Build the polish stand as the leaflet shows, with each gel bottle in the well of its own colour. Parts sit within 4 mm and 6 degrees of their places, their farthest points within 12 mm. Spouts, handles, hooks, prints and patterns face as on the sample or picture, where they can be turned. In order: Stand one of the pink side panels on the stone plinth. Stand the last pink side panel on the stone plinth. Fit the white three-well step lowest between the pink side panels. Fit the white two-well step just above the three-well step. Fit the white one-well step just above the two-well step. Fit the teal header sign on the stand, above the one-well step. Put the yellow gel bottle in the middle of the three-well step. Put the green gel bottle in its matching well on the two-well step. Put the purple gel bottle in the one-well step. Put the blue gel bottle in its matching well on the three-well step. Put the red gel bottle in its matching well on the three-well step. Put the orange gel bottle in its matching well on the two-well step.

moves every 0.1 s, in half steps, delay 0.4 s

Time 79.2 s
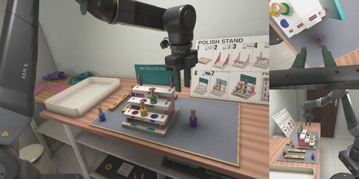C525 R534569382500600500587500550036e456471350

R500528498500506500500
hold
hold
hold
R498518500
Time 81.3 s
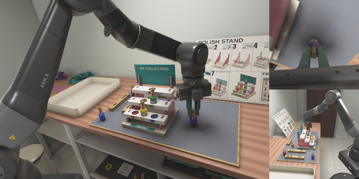C525 R541595379500600500600500507016e469483355

R496416497
R496398497
R496390501500496500500
R491392504500486500500
R481406513500464500500
R472424521500444500500
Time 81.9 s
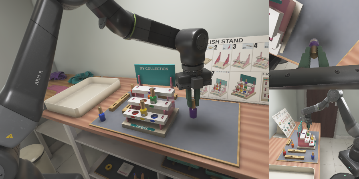C525 R540582379500600500600500507015e465479352

R465446526500434500500
R463462525500430500500
R465474526500428500500
R465480526500428500500
R465484526500428500500
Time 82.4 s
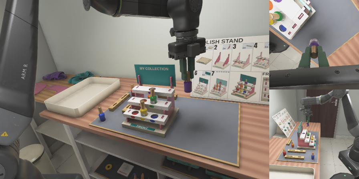C525 R536557383500600500592500538016e455471349

R462484527500428500500
R462486527500428500500
R463484525500428500500
R465484526500428502500
R465486526500428502500
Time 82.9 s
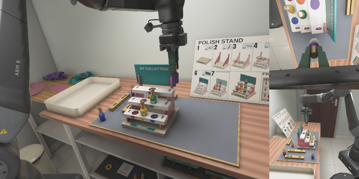C525 R526551391500600500547500588016e448467349

R463488525500430500500
R462490527500430500500
R463496525500428500500
R465508526502428500500
R467530524502434500500
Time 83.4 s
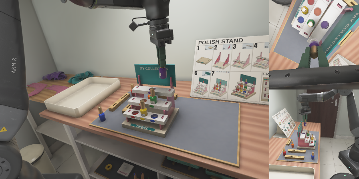C525 R517547398500600500480500598015e442465350

R470550521500444500500
R479556512500464500500
R491548502500486500500
R496526497
R498506498
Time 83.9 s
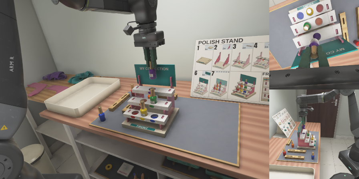C525 R508551406500600500424500566015e438464352

hold
hold
R498506500
R498512500500498498500
R498516498
R496516497500500500500
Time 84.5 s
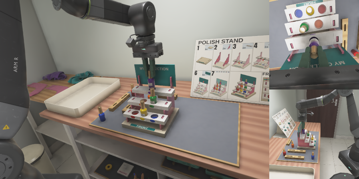C525 R506560407500600500418500557015e439465354

R498516498
R498512500
R498506500
hold
hold
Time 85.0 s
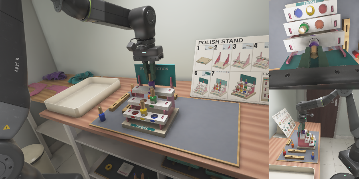C525 R506564407500600500417500556015e439466355

R496500497500500500511
hold
R498498498
hold
hold
hold
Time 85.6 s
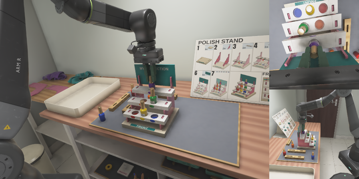C525 R506566407500600500417500556015e440467356

R496476499
R496452499
R496426499
R492412498500496500500
R470420498500480500500
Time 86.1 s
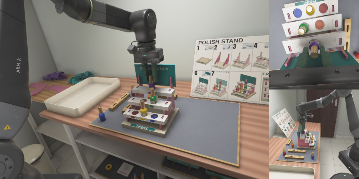C525 R506565407500600500417500556026e440467356

R443446499500464500509
R424494502500452500500
R418534503500446500500
R416554502500446500500
R416556502500446500500
